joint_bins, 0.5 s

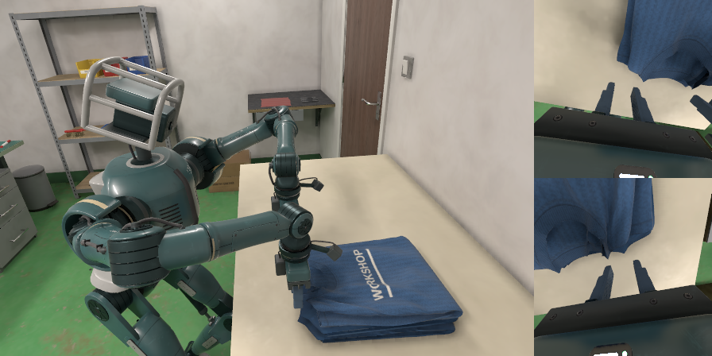R joints 115 28 -114 90 -68 78 -147, 494 -122 884, 1 0 -100, 39 -92 0, 36. L joints 116 23 -103 100 -68 85 -85, 424 57 923, 1 2 -100, 38 -92 -1, 30. Torso joints 258. Base. Camera 654 -660 1467, -33 83 -44, 94 35 -6

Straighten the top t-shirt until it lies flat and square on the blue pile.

124 122 129 111 129 133 118 66 121 128 124 128 120 122 128 62 128 128 128 128
